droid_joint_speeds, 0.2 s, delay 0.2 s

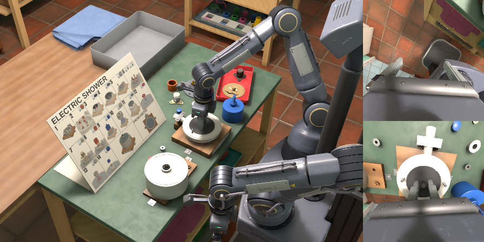R joints -20 37 17 99 -30 61 41, 413 -11 71, 0 0 -100, 21 -98 0, 24. L joints 17 -37 -20 135 -30 70 -2, 129 370 113, 0 0 -100, 42 -91 0, 110. Torso joints 415. Base. Camera -177 1031 1277, 39 -59 -71, -84 -55 0

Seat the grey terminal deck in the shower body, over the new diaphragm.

[0.01, -0.18, 0.12, -0.25, 0.12, 0.43, -0.34, 0.78, 0.00, 0.00, 0.00, 0.00, 0.00, 0.00, 0.00, 0.00, 0.000, 0.000, 0.000, 0.00]
